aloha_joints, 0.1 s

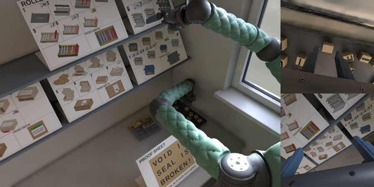R joints 115 -15 -52 80 56 -93 86, 589 440 945, 69 52 -51, 29 -84 -46, 110. L joints 81 25 -106 67 89 -69 -17, 945 152 58, 0 0 -100, -87 -49 0, 36. Torso joints 870. Base. Camera -372 643 1442, 74 -8 -67, -15 -99 -5
[1.420, 0.439, -1.842, 1.176, 1.559, -1.207, -0.300, 0.33, 2.007, -0.255, -0.913, 1.391, 0.985, -1.615, 1.497, 1.00, 0.870, 0.000, 0.000, 0.000]

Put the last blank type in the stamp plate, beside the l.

[1.402, 0.433, -1.840, 1.163, 1.550, -1.196, -0.303, 0.33, 2.007, -0.256, -0.914, 1.390, 0.985, -1.614, 1.497, 1.00, 0.870, 0.000, 0.000, 0.001]
